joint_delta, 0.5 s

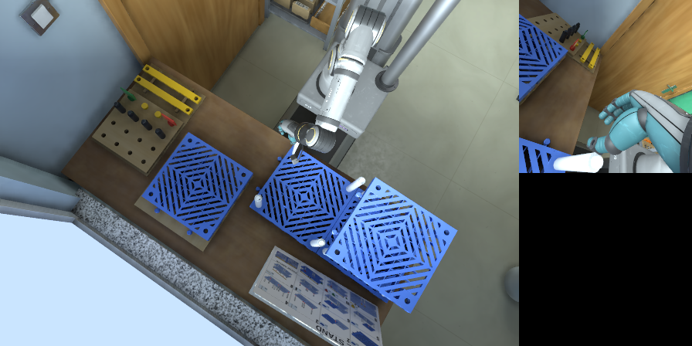R joints -25 5 -12 107 -29 88 127, 386 -21 227, 1 2 -100, -32 -95 -2, 33, tips 13 15 105, 17 60 106, 4 60 105. Torso joints 503. Base. Camera 732 107 1264, -18 -13 -98, -56 83 -1

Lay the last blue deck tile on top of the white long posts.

R637604423446501303286488t500507500i500496500m500496500 B500500500
